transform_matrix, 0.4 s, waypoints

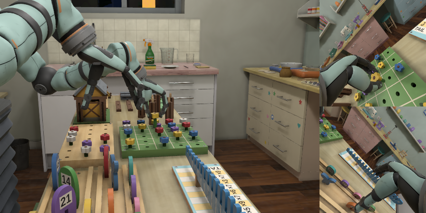R 430 -183 198, 0 0 -100, 100 0 0, 81, tips 13 -10 103, 18 89 104, 3 90 105. L 561 178 84, -1 0 -100, -99 -15 1, 20, tips 13 -23 104, 20 -55 105, 5 -56 105. Base. Camera 424 -813 334, 15 96 -22, 99 -15 0
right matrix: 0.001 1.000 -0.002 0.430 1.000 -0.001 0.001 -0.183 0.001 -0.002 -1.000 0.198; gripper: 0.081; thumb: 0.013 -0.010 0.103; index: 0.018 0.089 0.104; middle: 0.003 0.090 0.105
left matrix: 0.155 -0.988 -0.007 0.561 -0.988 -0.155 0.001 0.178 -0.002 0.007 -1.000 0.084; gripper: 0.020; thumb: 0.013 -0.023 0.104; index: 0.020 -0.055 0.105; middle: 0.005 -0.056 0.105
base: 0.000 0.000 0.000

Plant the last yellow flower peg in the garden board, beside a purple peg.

right matrix: 0.001 1.000 -0.003 0.430 1.000 -0.001 0.001 -0.183 0.001 -0.003 -1.000 0.198
left matrix: 0.151 -0.989 0.002 0.654 -0.989 -0.151 0.000 0.212 0.001 -0.002 -1.000 0.081; gripper: 0.006; thumb: 0.014 -0.032 0.102; index: 0.020 -0.051 0.104; middle: 0.005 -0.051 0.103
